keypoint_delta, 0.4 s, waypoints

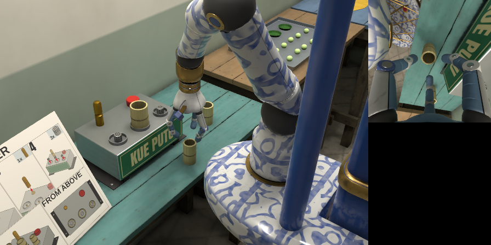R 12 722 980, 0 100 0, -66 0 75, 57, tips 0 -36 146, 32 18 146, -32 18 146. Base. Camera 1573, 0 57 82, 100 0 0

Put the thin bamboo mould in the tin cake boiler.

R501534497495501503503501496t500503500i497498499m504499500 B500500500
